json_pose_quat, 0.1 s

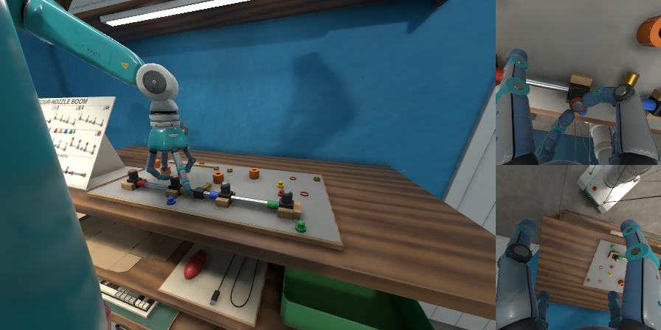R 418 -21 360, 0 0 -100, 0 100 0, 126, tips 0 -73 123, 72 0 123, 0 72 123, -72 0 123. L 267 477 63, 0 0 -100, 100 -3 0, 18, tips 0 16 112, 81 0 120, 0 -16 111, -83 0 119. Base. Head 47 19. Camera 140 68 229, 64 69 -33, 73 -68 0
{"right": {"position": [0.418, -0.021, 0.360], "rotation": [0.001, 0.000, -1.000, 0.000], "gripper": 0.126, "thumb": [0.000, -0.073, 0.123], "index": [0.072, 0.000, 0.123], "middle": [0.000, 0.072, 0.123], "ring": [-0.072, 0.000, 0.123]}, "left": {"position": [0.267, 0.477, 0.063], "rotation": [0.000, -0.719, -0.696, -0.002], "gripper": 0.018, "thumb": [0.000, 0.016, 0.112], "index": [0.081, 0.000, 0.120], "middle": [0.000, -0.016, 0.111], "ring": [-0.083, 0.000, 0.119]}, "base": [0.000, 0.000, 0.000], "head": [0.820, 0.331]}

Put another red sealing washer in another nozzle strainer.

{"left": {"gripper": 0.030, "thumb": [0.000, 0.022, 0.112], "index": [0.089, 0.000, 0.114], "middle": [0.000, -0.022, 0.111], "ring": [-0.091, 0.000, 0.113]}}
